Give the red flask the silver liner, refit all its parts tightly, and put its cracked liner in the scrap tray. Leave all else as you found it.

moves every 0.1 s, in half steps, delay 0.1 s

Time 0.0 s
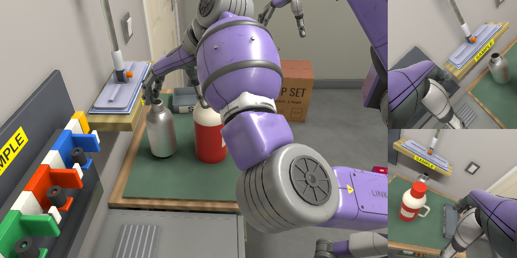C539 R558583464500600500406500535096t515488623i521606624m504606625r487607622e647561479 L487587385500600500594500465096t515512623i521394624m504394625r487393622e524573311

hold
B501500505
B503500517
B506501533
B508501548
B510502560
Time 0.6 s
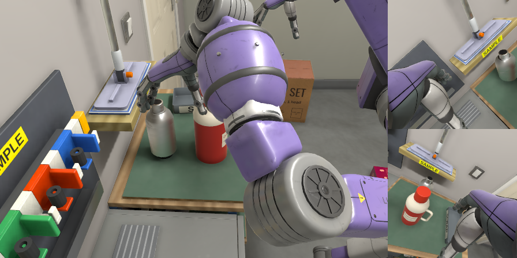C539 R550583460500600500404500529096t515488623i521606624m504606625r487607622e641561480 L484586376500600500596500471096t515512623i521394624m504394625r487393622e525573306

B512502569
B513502573
B513502571
B511502565
B509501554
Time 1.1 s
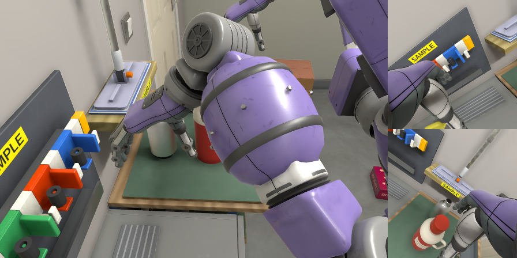C539 R522584438500600500400500504096t515488623i521606624m504606625r487607622e607561480 L479587341500600500600500496096t515512623i521394624m504394625r487393622e537573284

B507501540
B505501526
hold
hold
hold
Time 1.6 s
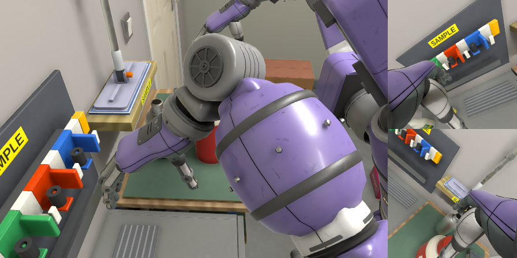C539 R512584427500600500400500494096t515488623i521606624m504606625r487607622e588561477 L480587326500600500600500506096t515512623i521394624m504394625r487393622e545573273

hold
hold
hold
Lt500502500i500497499m500499500
Lt500508496i500490495m500494497r500497499
Lt500516491i500484490m500490493r500492495
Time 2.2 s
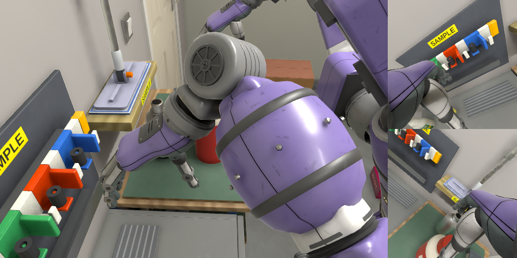C539 R513583427500600500400500494096t515488623i521606624m504606625r487607622e589561477 L480587326500600500600500506096t515513623i521394624m504394625r487393622e545573274

Lt501519487i500482487m500482487r500482488
Lt502516488i500485487m500482487r500481486
Lt499509492m500488491
Li500496496m500494495r500493494
Lt497501499
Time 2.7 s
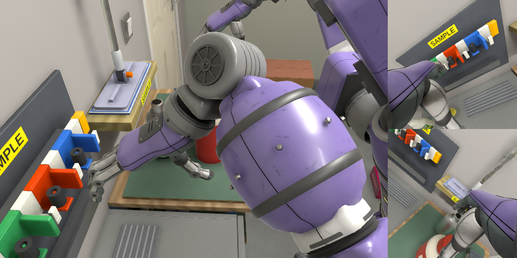C539 R513583427500600500400500494096t515488623i521606624m504606625r487607622e589561477 L480587326500600500600500506096t516535608i521372608m504372610r487372607e545573274

Rt500501500i500499500m500499500r500499500 Lt500500499
R495504503499506502500t500506501i500494501m500493500r500493500 L503512514506500500500
R488510509497516505500t500511501i500489501m500488500r500488500 L508528533513500501500
R479516514493526506500t500515501i500486501m500488500r500488500 L514546554519498501500
R471518517492532508500t500512500i500488500m500488500r500488500 L515558570526498504500
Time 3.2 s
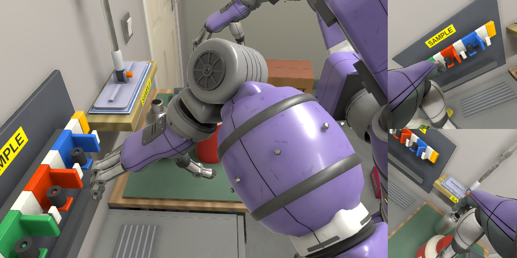C539 R512584428498600499400498499089t515494624i521598625m504599625r488599622e589562477 L481589329500600504600500506096t515536606i521370607m504369608r487369605e544575273

R469522518492536508500t500507501i500497500m500498500r500494500 L517564578530498503500
R470522520490538511500t500501500i500501500m500499500r500499500 L520568580532498502500e488540495
R470522520490536511500t500501500i500501500r500498500 L519566578530500503500
R470522520492536510500t500515499i500491500m500495500r500498500 L519564578530500503500
R469522518492538508500t501529496i500483499m500491499 L520564582532498504500
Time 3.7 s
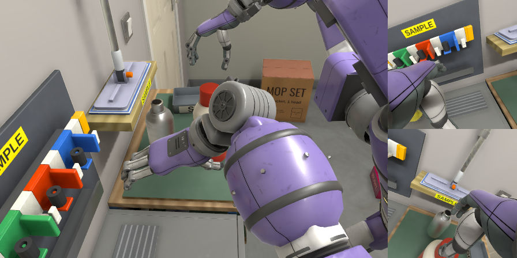C539 R503590432489599492405492531070t515506625i521590626m504591625r488589622e588561477 L485606350496596529600502508096t515536606i521370607m504369608r487369605e541585272

R469522518492538508500t500497500i500500499m500498500 L520564582534498504500
R469522518490536511500i500506500m500501500 L522562581536498503500
R471522517490536511500 L522562581536498503500e481558521
R471522517492538510500 L523560583536498503500e481566523
R469522518492538510500 L523560583536498503500e481574532
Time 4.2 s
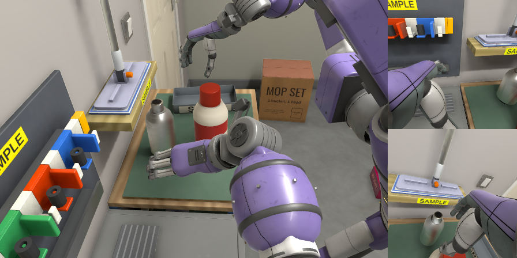C539 R495596437478597490422489562063t515508625i521586625m504587625r488587622e585557474 L491622373492582556599503510096t515536606i521370607m504369608r487369605e535600276

R467524518490538511500 L524560581538498503500e485586539
R469524518490538511500 L523556575538498505500e493592537
R471522517492536508500 L524552572538498505500e501600539
R471522516492536508500 L526550570538498505500e511604543
R470524514490538511500e459492477 L526552570540498504500e520612547
